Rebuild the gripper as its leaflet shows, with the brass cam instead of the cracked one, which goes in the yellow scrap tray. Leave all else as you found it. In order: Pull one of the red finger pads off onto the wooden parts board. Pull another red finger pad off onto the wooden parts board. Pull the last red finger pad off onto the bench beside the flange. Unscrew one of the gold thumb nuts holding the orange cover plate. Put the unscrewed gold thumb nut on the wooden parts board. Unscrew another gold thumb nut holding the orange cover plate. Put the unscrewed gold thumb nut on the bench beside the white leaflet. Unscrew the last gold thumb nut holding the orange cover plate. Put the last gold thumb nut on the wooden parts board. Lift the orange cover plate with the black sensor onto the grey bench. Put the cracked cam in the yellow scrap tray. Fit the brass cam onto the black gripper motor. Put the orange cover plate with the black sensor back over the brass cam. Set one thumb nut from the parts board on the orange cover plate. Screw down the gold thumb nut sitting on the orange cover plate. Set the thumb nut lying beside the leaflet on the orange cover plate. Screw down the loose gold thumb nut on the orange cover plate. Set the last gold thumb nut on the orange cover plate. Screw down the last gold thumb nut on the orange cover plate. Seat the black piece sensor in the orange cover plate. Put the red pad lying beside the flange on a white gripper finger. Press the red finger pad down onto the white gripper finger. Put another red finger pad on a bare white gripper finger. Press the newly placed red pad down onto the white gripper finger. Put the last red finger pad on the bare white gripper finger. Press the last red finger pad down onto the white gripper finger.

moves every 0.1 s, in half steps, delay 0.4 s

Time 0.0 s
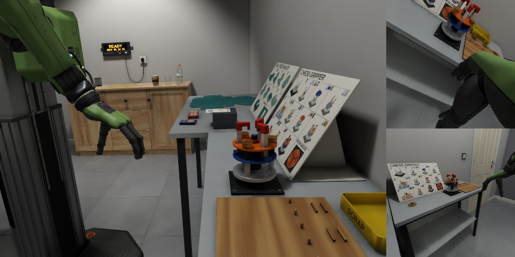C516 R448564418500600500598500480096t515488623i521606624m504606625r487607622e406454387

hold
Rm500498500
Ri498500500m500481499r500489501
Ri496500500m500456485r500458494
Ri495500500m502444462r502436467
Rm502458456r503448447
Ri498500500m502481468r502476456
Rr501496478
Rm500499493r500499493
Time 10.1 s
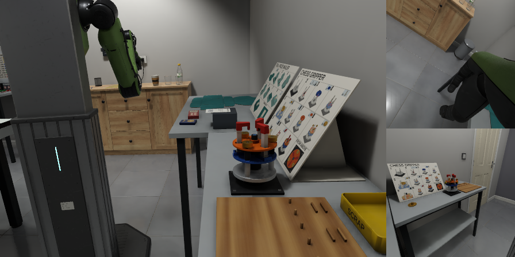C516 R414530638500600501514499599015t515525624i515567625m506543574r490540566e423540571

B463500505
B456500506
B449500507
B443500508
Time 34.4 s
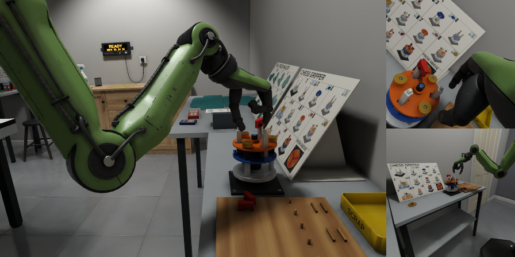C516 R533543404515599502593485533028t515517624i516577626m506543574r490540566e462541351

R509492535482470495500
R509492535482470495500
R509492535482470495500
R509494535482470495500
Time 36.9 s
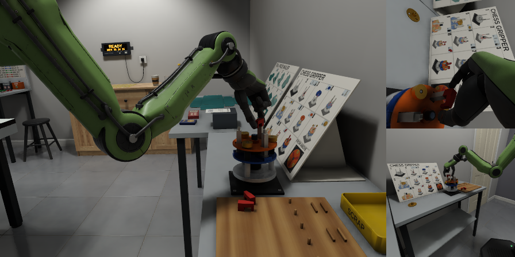C516 R540548422530593479556500583028t515517624i516577626m506543574r490540566e465538372

Rt500503500i500496500
Rt500503500i500495500
Rt500504500
Rt501505499i501495499
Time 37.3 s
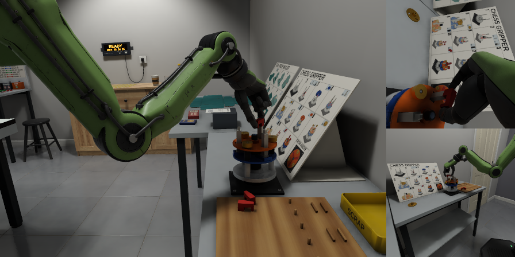C516 R540548422530593479556500583021t515521624i515572625m507543574r490540566e465538372

Rt501515497i502485496m500500498r500500498
Rt502525492i504476491m500500497r500500497
Rt502527491i504474490m500500497
Rt502528490i504473490m500500497r500500497
Rt503528491m500500497r500500497
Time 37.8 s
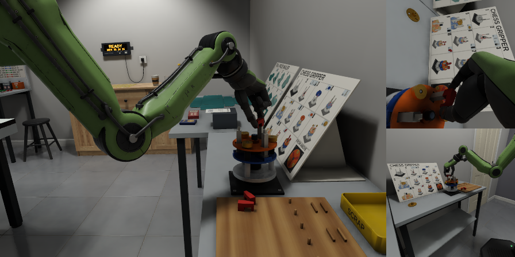C516 R540548422530593479556500583017t515524624i515569625m507543574r490540566e465538372

R500494500m500500497
R500488500m500500497r500500497
R500486500
R500484500m500500497r500501497
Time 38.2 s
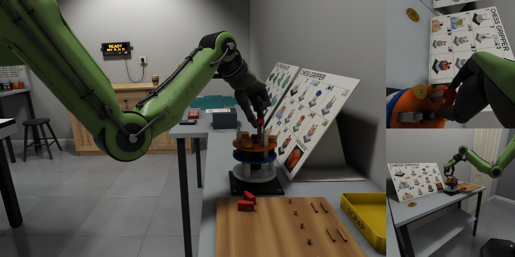C516 R540548422530593479556500583015t515525624i515568625m507543570r490540562e465538372

R500488500
R500486500
R500480500m500501498r500501498
R500476500
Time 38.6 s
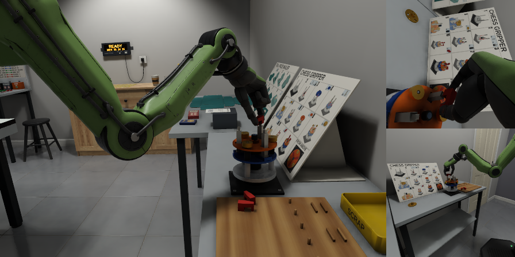C516 R540546422530593479556500583015t515525624i515568625m507543567r490541559e465538372

R500484500
hold
hold
R477498506500494500500t501526492i504476492m500501499r500501500
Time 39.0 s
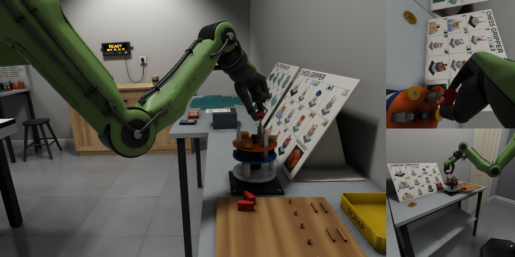C516 R540543422530593479556500583016t515525624i515568625m507544564r490542556e466537373

R455502515500488500500t501523493i504479493
R432520521500480500500t501520494i503481494
R422540524500476500500t501518495i503482495
R422558524498474500500t501517496i502483496
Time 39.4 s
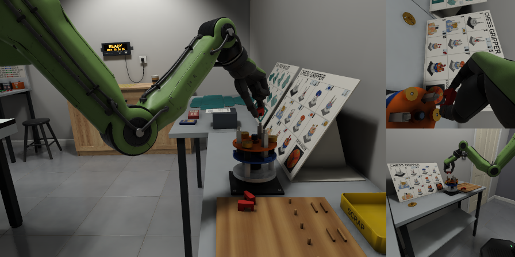C516 R540541422530593479556500583016t515525624i515568625m507544563r490542556e467536374

R430570521498474498500t502516496i503484496
R447582516500484500500
R465592513t502515496i502485496
R481598509502500502500
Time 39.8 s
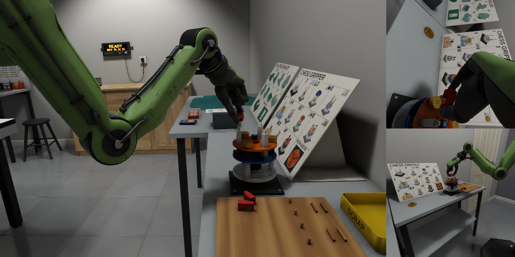C516 R525547427533593484543500590017t514525624i515568625m507545562r490543556e456541375

R492598503502502500500
R498586500502504500500i502486496
R498572500
R500550502t501514497
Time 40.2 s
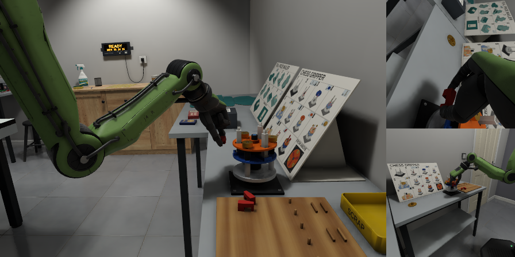C516 R516565430534593487534500594017t515525624i515568625m507545562r490543556e441545373

R500534500
R500520500500500500500
R498512500
hold
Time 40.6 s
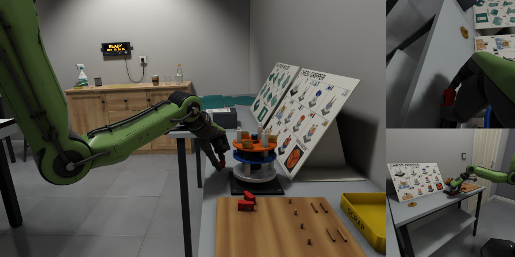C516 R515582430534593487536500593017t515525624i515568625m507545562r490543556e436546370

R500502500
hold
hold
Rt501511498i501490498
